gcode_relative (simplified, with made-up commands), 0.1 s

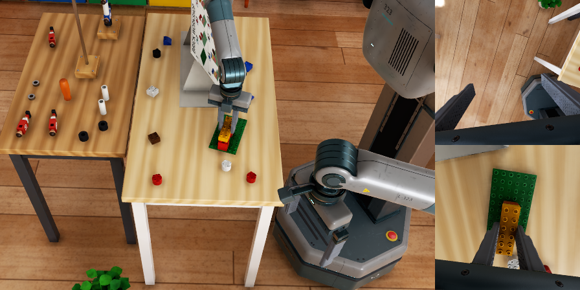R 514 -205 73, 0 0 -100, -73 68 0, 30. L 635 370 403, 0 0 -100, 0 -100 0, 128. Base. Camera 1077 724 1365, -31 -53 -79, -89 44 5

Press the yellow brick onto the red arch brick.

T1 G91 G1 X0.3 Y-0.2 Z-3.0 A0.0 B0.0 C0.0 S0.0
